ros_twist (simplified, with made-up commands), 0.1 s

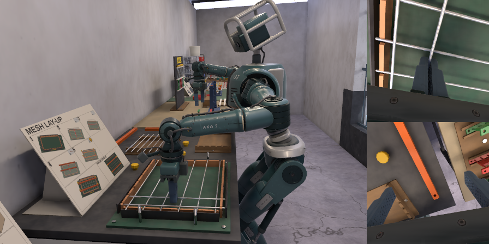R 329 -339 161, -1 -1 -100, -19 -98 1, 110. L 316 609 27, 1 0 -100, 0 -100 0, 3. Base. Camera 146 1391 436, 16 -96 -22, -99 -15 -5

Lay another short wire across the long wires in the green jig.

right_twist: {linear: {x: 0.000, y: 0.000, z: 0.000}, angular: {x: 0.00, y: 0.00, z: 0.00}}
right_gripper: {position: 0.110}
left_twist: {linear: {x: -0.002, y: 0.000, z: -0.003}, angular: {x: 0.00, y: 0.00, z: 0.00}}
left_gripper: {position: 0.016}
cmd_vel: {linear: {x: 0.000, y: 0.000}, angular: {z: 0.00}}
